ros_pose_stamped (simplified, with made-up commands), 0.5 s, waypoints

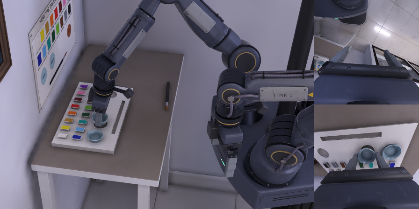R 529 -231 49, 9 -13 -99, 35 93 -9, 54. L 261 241 270, 0 0 -100, 0 100 0, 110. Base. Camera 643 1154 1209, -17 -76 -62, -98 20 3
right_pose: {position: {x: 0.5286, y: -0.2306, z: 0.0485}, orientation: {x: 0.173, y: 0.982, z: -0.057, w: 0.057}}
right_gripper: {position: 0.0536}
left_pose: {position: {x: 0.2607, y: 0.2411, z: 0.2697}, orientation: {x: 0.000, y: -1.000, z: 0.000, w: 0.001}}
left_gripper: {position: 0.1100}
base: {forward: 0.0000, left: 0.0000, turn_left: 0.000}

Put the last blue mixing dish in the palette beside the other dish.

right_pose: {position: {x: 0.5286, y: -0.2298, z: 0.0402}, orientation: {x: 0.173, y: 0.982, z: -0.057, w: 0.057}}
right_gripper: {position: 0.0487}
left_pose: {position: {x: 0.2607, y: 0.2413, z: 0.2696}, orientation: {x: 0.000, y: -1.000, z: -0.001, w: 0.001}}
